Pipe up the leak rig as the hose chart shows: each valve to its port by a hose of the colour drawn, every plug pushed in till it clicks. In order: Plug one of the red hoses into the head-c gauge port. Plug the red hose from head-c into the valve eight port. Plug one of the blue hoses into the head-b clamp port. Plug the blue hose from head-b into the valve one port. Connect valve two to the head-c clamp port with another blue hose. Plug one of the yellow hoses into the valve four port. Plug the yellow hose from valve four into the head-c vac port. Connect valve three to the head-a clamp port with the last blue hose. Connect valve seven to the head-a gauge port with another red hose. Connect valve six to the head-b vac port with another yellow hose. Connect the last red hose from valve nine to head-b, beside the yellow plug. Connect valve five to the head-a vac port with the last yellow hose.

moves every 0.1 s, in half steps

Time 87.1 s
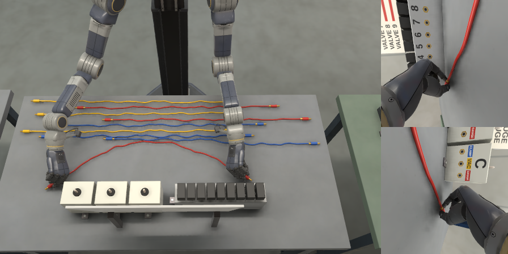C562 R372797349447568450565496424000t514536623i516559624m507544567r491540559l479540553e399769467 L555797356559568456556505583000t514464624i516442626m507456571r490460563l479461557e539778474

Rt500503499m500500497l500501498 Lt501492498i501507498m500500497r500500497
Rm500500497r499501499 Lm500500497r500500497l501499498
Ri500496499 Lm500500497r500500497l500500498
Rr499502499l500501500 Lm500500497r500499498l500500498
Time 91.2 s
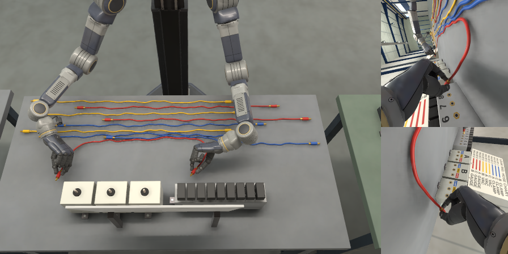C562 R382787356483556419597496477000t513536623i516558624m507545563r490542556l478541551e391767472 L508787358458555428588504452001t513464625i517442626m507455563r490458557l478459552e551766455

R528500503501462498500t502507498i501494498r500501499 L496500499
R528500503503462499500t502505499i501496499 L497498497
R532500500502462501500t501504499i500497499r500501500 L497500497503500499500
R534498499500464500500m500500501r500500501l501500501 L497500495
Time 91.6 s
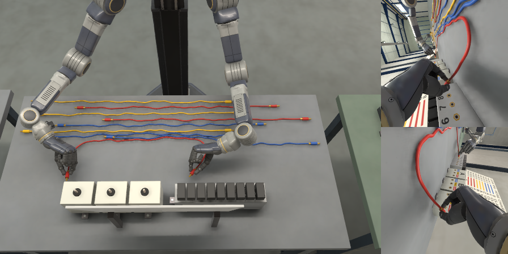C562 R389787356507557418600496505001t513536624i516559625m507545563r490543556l478541551e387760464 L506787357458556429587504451001t513464625i517442626m507455563r490458557l478459552e551765454

R544500496502474501500t501505499i500495499 L499502489500496500500
R543502491502486501500 L503502484500494500500
R528504491502502501500 L508502484503494499500
R512502489502512501500t502507498i501494498 L508502482
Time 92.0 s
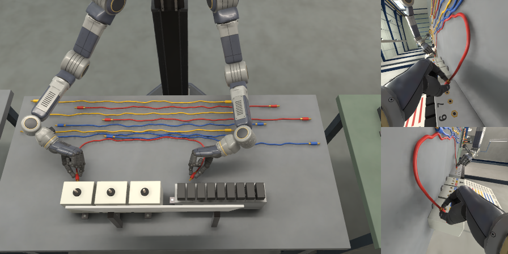C562 R397788354516557420599496516001t513536624i516559625m507545564r490543557l479541552e389758460 L507788354460557428589504454001t513464625i517442626m507455563r490458557l478459552e550764452

R504502493 L505502485500496500500
R502500494500504500500 L503500491500498500500t503492497m500501501
R499498497500502500500
hold
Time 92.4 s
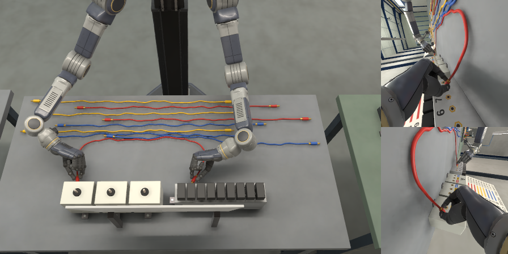C562 R397789352512558419599496512001t513536624i516559625m507545564r490543557l479541552e389758459 L508788351461558428589504456000t514464624i517442626m507456564r490458557l478459552e550762450

hold
hold
hold
hold
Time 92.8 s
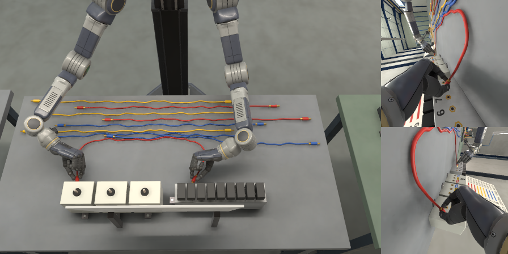C562 R397788352512558420599496512001t513536624i516559625m507545564r490543557l479541552e389758459 L508788351461557428589504456000t515464624i517442626m507456564r490458557l478459552e550762450

hold
hold
hold
R501498504
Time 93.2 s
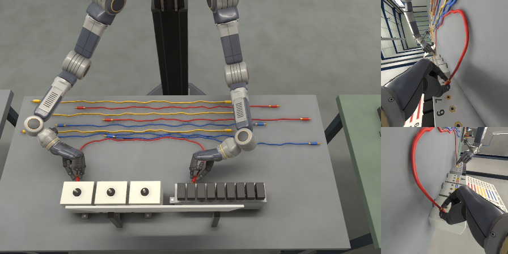C562 R397789352512558420599496512001t513536624i516559625m507545564r490543557l479541552e389758459 L508788351461558428589504456000t515464624i517442626m507456564r490458557l478459552e550762450

hold
hold
hold
hold
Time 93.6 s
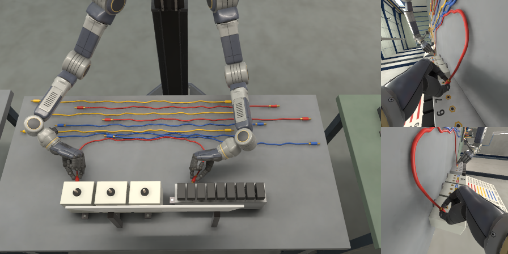C562 R397789353512558420599496512001t513536624i516559625m507545564r490543557l479541552e389758460 L508788351461557428589504456000t515464624i517442626m507456564r490458557l478459552e550762450

hold
hold
hold
hold
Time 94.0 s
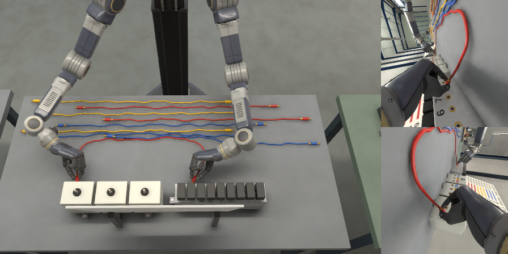C562 R397789353512558420599496512001t513536624i516558625m507545564r490543557l479541552e389758460 L508788351461557428589504456000t515464624i517442626m507456564r490458557l478459552e550762450

Lt500493498
hold
hold
hold
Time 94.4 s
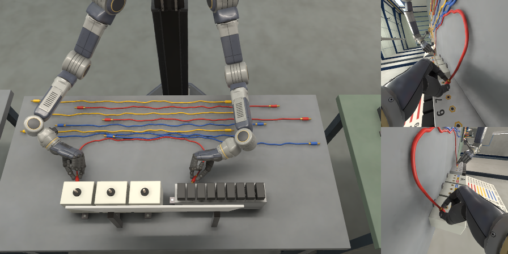C562 R397789353512558420599496512001t513536624i516558625m507545564r490543557l479541552e389758460 L508788351461557428589504456000t514464624i517442626m507456564r490458557l478459552e550762450

hold
hold
hold
hold
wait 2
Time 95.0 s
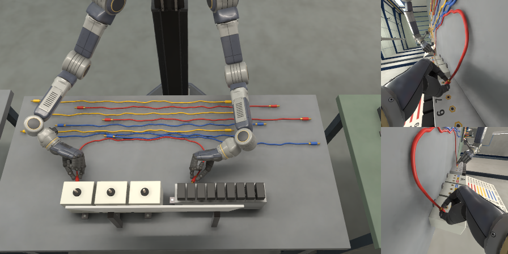C562 R397789353512558420599496512001t513536624i516558625m507545564r490543557l479541552e389758460 L508788351461557428589504456000t514464624i517442626m507456564r490458557l478459552e550762450

hold
R502498501500504500500 L497498501500490500500
R502500501500508500500 L495500503502482501500
R501500503502508501500t503507498i500495499 L492500504502480501500
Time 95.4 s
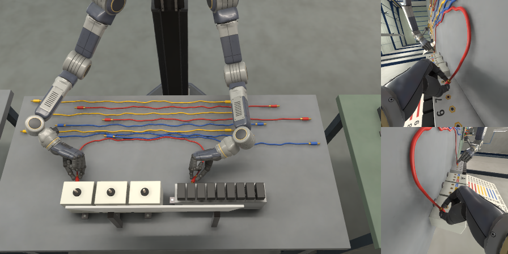C562 R397789352510558419599496509001t513536624i516558625m507545564r490543557l479541552e390759460 L507789351466558426592505462000t514464624i517442626m507456564r490458557l478459552e549764452

R500500500502508501500 L492498504500480500500
R503500499502508501500 L493500502500478500500
R504498499500510500500 L494500500502478501500
R504496499500510500500t501505499i501495498e499504508 L492498499502480501500t502494499i500507498
